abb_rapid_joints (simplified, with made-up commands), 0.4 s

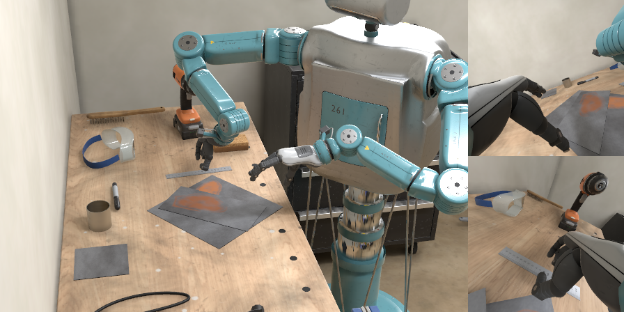R joints 95 61 -123 128 -114 106 29, 319 -396 905, 26 -21 -94, -64 -77 -1, 24, tips 16 20 106, 17 74 107, 6 44 75. L joints 54 25 -73 126 7 -58 73, 417 -84 1011, 21 -54 -81, -80 39 -46, 96, tips 15 12 123, 21 -106 124, 4 -106 125. Torso joints 332. Camera 1736 732 1908, -72 -51 -47, -57 82 0
T_ROB_R: MoveAbsJ [95.3,61.1,-122.8,128.4,-113.9,105.6,29.4], v10, fine, tool0;
T_ROB_R: g_MoveTo 23.7;
T_ROB_R: Set_thumb [16.1,20.1,106.4];
T_ROB_R: Set_index [16.6,73.9,107.3];
T_ROB_R: Set_middle [6.1,43.6,74.6];
T_ROB_L: MoveAbsJ [54.0,25.0,-73.4,125.5,7.2,-58.2,72.6], v10, fine, tool0;
T_ROB_L: g_MoveTo 96.0;
T_ROB_L: Set_thumb [15.0,12.1,123.1];
T_ROB_L: Set_index [21.1,-106.0,124.1];
T_ROB_L: Set_middle [4.3,-106.4,125.2];
Set_torso [332.4];

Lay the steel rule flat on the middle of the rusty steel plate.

T_ROB_R: MoveAbsJ [91.7,59.4,-123.8,124.8,-116.7,102.4,29.6], v80, fine, tool0;
T_ROB_R: g_MoveTo 23.8;
T_ROB_R: Set_thumb [16.2,19.4,106.5];
T_ROB_R: Set_index [16.5,74.4,107.4];
T_ROB_R: Set_middle [6.1,43.3,74.4];
T_ROB_L: g_MoveTo 95.5;
T_ROB_L: Set_thumb [14.7,12.0,123.1];
T_ROB_L: Set_index [21.0,-105.7,123.9];
T_ROB_L: Set_middle [4.4,-105.5,124.8];
